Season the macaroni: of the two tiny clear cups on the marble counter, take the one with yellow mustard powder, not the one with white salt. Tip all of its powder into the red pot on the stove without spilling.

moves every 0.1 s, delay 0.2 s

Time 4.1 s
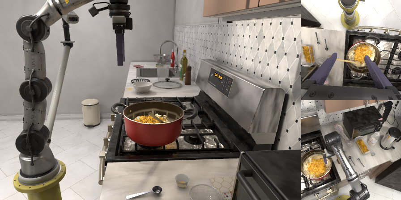C518 R474527431500600500495500600080e411499418

hold
R500500499500501500500
R501500498500502499500
R505501493501507498500
R509502486502515497500
R513505479504523495500
R518510473506530493500
R522518470508536492500
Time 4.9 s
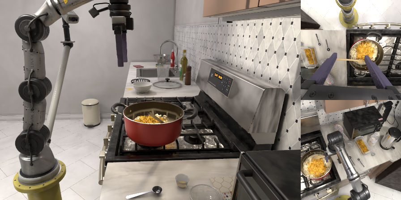C518 R477527427503600501507498600080e411499417

R523525469510538492500
R524531469511538493500
R525535469513538493500
R525537469514537494500
R524538469516537495500
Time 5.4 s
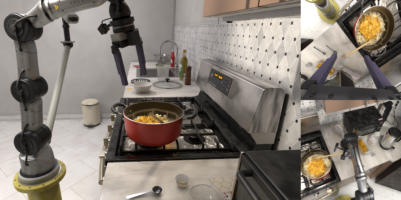C518 R489539411520597511566478572080e406498413

R524539469518536495500
R524538469519535495500
R525538469520535497500
R525538469522534498481
R524539469523533498500
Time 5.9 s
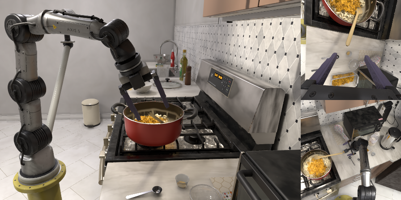C518 R502560394540589521591459501080e410499409

R524538469524532499500
R524538470526530499500
R523537472526528499500
R520535482523523498500
R516531495520517497500
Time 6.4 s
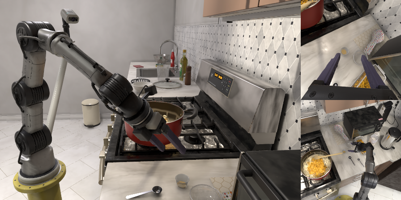C518 R516581376557577529568475431061e425504396

R509525509514511497500
R502518522508506496500
R498510527504502496500
R495506524
R496502518
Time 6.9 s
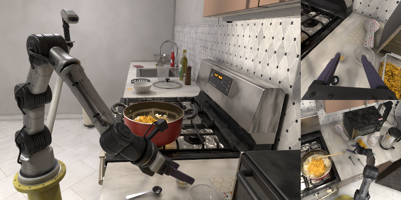C518 R523597377570563534544500410061e433511388

R497500510
hold
hold
R501501501
R502504502
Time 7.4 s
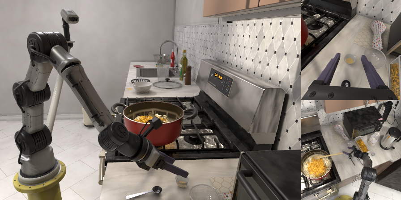C518 R521599384571562534544500410061e432510392

R505508502
R510517504
R513525507
R511526506
R507522503
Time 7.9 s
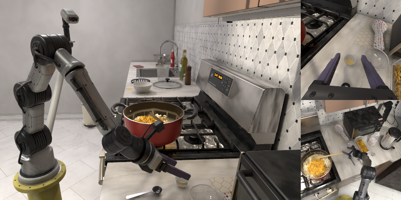C518 R524603386571562535544500410061e436512391

R503514501
R501506500
hold
hold
R499500500500500500479
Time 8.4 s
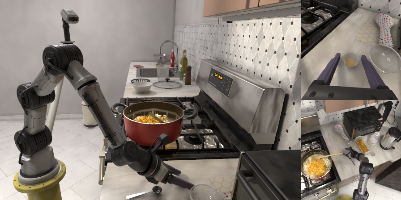C518 R527613388571562535544500410061e442518389

hold
R500500500
hold
hold
hold
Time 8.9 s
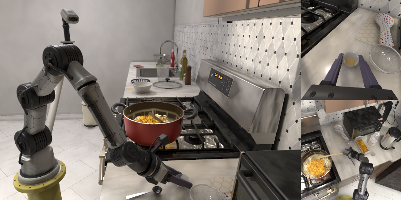C518 R527613388571562535544500410043e442518389

R500500500500500500497
R500499500
R500498500
R500492500
R500482500
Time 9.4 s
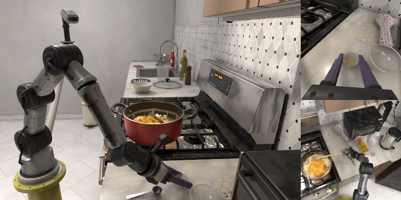C518 R527613388571562535544500410043e442518389

R500470500
R500456500
R499444502500499500500
R499435506500498500500
R497432512500496500500
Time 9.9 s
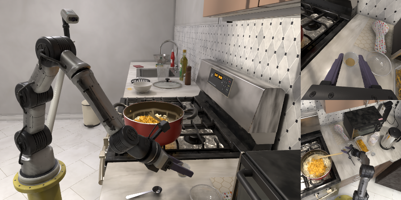C518 R527599388571562535544500410043e436511393

R494433521501493500500
R491437530501491500500
R488444541500489500500
R485453550500488500500
R483464556501488500500
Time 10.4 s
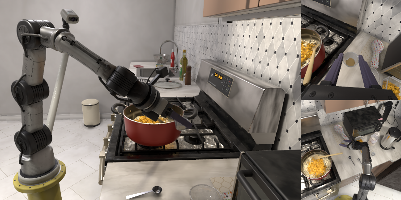C518 R524563397567561542553500415043e420502402

R482473559501487500500
R482482561500487500500
R482490560500488500500
R483498558501488500500
R484506554501487500500
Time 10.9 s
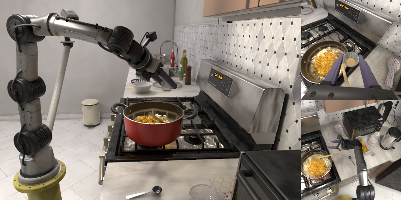C518 R514544428555562556571500430043e409498411

R485515547501487500500
R488521538500489500500
R492524528500491500500
R495521518501494500500
R497513509501496500500
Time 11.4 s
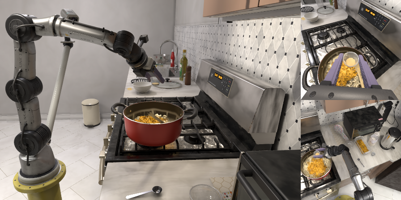C518 R505549456541562567585500447043e407498414

R498506504500498500500
hold
hold
hold
hold
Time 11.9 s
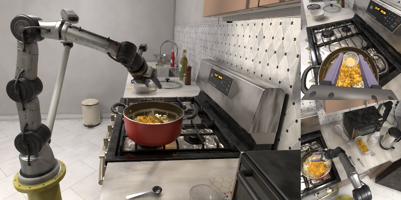C518 R504555461537562570588500453043e410499415

hold
R501500499498499499500
R501500499495497496500
R500501499487493491500
R500501499478489486500
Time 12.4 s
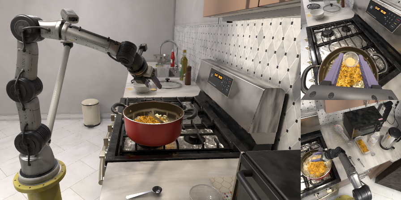C518 R504555461537562569589499454043e410499415

R500501498471485482500
R501501497467483479500
R502501497465482477500
R502500497464482477500
R502499497465482478500
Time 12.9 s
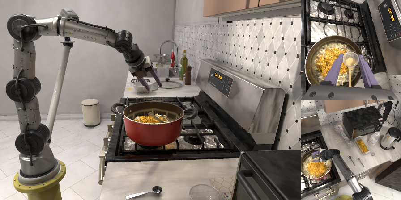C518 R504556460544576547590458485043e406498416

R502499497466482478500
R502499497468483479500
R502498497470485481500
R502498497471486482500
R502498498473486482500
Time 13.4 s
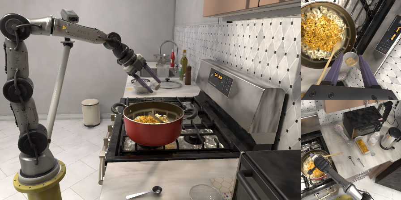C518 R505556459567573516558436550043e399498416

R502497499473486483500
R502497499473486483500
R502497499473486482500
R502497500475487484500
R501497501479489486500
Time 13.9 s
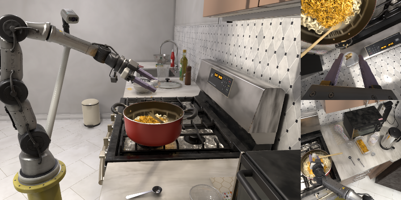C518 R506555458586550504519460589043e396499414

R501498501483491489500e501500500
R500498501487493492500
R500499501491496494500
R500499500494497496500
R501500500497498498500
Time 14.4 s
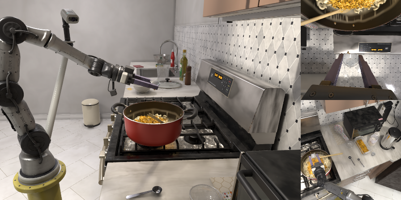C518 R506553458595530507494494600043e396500414

hold
R500499500
hold
hold
hold
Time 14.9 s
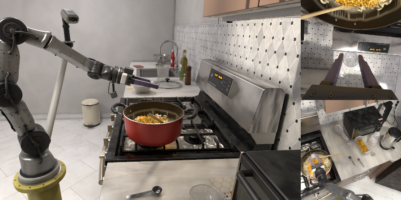C518 R507553458596526509491499600043e396500414

hold
hold
hold
hold
hold
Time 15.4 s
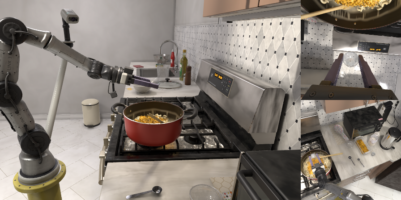C518 R506553458596526509491499600043e396500414

hold
R500499499502501501500
R500497499507504503500
R500496499512507506500
R500495499519510511500
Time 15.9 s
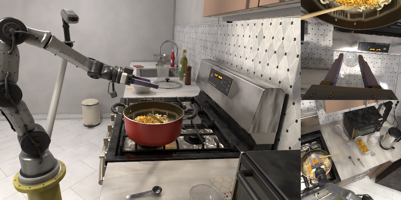C518 R506553458596527508492498600043e396500414

R499494499525512514500
R499496499528514515500
R500497498530516516500
R501499494531516517500
R501501489531516517500
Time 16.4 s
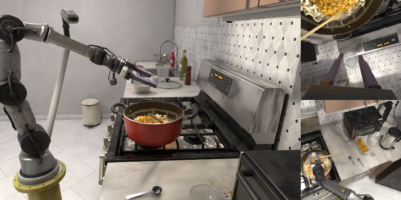C518 R506550458589545503516461591043e395499414

R502502485530515516500
R504502480527514515500
R506502475526513514500
R507502473525513514500
R509501467526514514500
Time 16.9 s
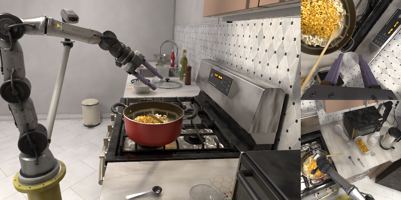C518 R508550450573568511556432548043e396498414

R511501461528515515500
R512501457530516516500
R514504450534519517500
R517510443537523518500
R518522441536526517500
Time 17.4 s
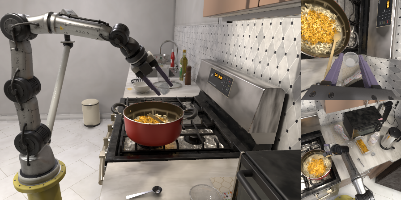C518 R513551430557576532581442493043e405498414

R518537443532528514500
R516553448526526510500
R514563456518523506500
R510566467510520503500
R507565478504517501500
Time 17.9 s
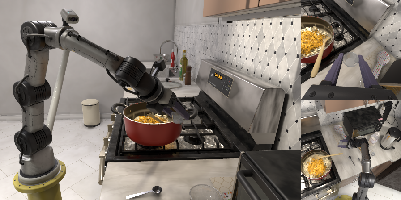C518 R523567399557564551572491431043e426504399

R504560488500515500500
R502553494499512500500
R500543498499508501500
R499533500499505501500
R500523500
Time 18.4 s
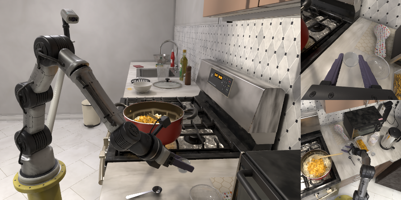C518 R527601388570561538548500412043e437513391

R500514500
R500507500e506502496
R500503500
hold
hold
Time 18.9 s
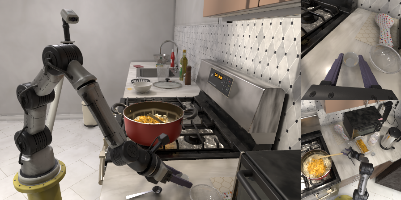C518 R527613388571562534544500410043e442517389

R500501500500500500518
hold
hold
hold
hold
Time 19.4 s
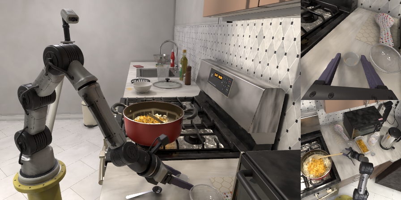C518 R527613388571562534544500410061e443517388

R500498500
R500495500
R499488500
R497479500
R492469500
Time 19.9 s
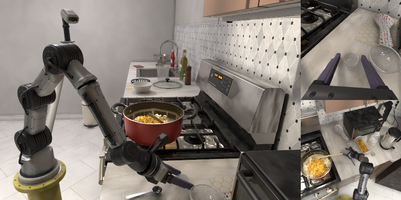C518 R527612387571562534544500410061e442517389

R485463500501500500519
R482464500
R482470500
R487480501
R492489501
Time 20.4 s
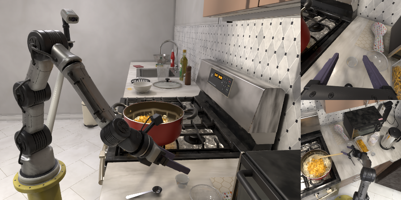C518 R521595387571561534544500410077e430508394

hold
R499499499
hold
hold
hold
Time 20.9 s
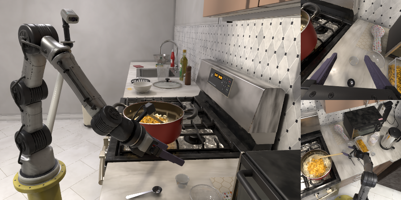C518 R517589387571561535544500410080e425505397

hold
hold
hold
hold
hold
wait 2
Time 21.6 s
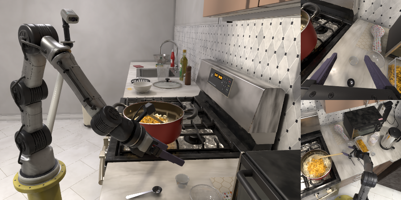C518 R517589387571561535544500410080e425505396

hold
hold
hold
hold
hold
